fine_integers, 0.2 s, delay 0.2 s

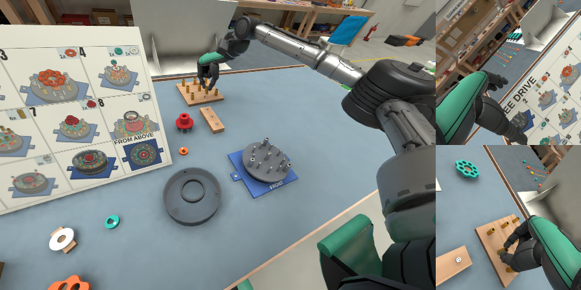R 683 -265 866, 0 -1 -100, 82 57 0, 0, tips 15 36 124, 16 58 125, 7 44 67, -10 40 59, -21 41 53. L 531 257 1113, 17 -6 -98, -92 34 -18, 96, tips 15 12 123, 21 -106 124, 4 -106 125, -13 -107 122, -28 -104 102. Base. Head -26 35. Camera 197 -38 1165, 55 -36 -75, -42 -90 12
68312,-26463,86594,14627,27779,-92,0,1494,3633,12397,1588,5816,12499,663,4397,6666,-968,4043,5858,-2103,4062,5337,53110,25664,111304,-17336,24826,-2200,9600,1511,1202,12308,2107,-10569,12422,398,-10624,12529,-1253,-10686,12156,-2814,-10442,10219,0,0,0,-4562,6109

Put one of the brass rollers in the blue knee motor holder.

58105,-28785,88193,10360,29648,-76,14,1576,4331,12184,1660,5205,12278,666,4502,6365,-976,4116,5769,-2146,4184,5177,53040,25584,111350,-17329,24818,-2195,9600,1505,1198,12309,2112,-10565,12424,395,-10619,12530,-1256,-10691,12154,-2815,-10437,10222,13,-18,-5,-4563,6109
